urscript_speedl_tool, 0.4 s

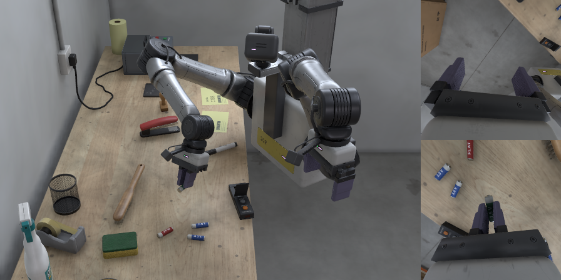R -77 1014 1290, -22 93 -29, -81 -1 59, 13. L 238 700 900, 0 100 0, -40 0 91, 94. Camera 1106, 0 56 83, 100 0 0

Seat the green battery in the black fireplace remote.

speedl(in_tool([-0.234, -0.104, -0.086, 0.45, -0.03, -1.18]), a=5) # right
rq_move(255) # right
speedl(in_tool([0.000, 0.000, 0.000, 0.00, 0.00, 0.00]), a=5) # left
rq_move(0) # left
